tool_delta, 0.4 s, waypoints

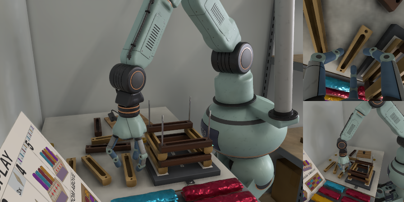R -62 408 690, 1 100 1, 98 -1 19, 55, tips 0 -36 147, 31 18 147, -31 18 147. Base. Camera 444, 0 31 95, 100 0 0

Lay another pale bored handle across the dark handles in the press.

R500500512500500500501t500500500i501501500m499500499 B500500500
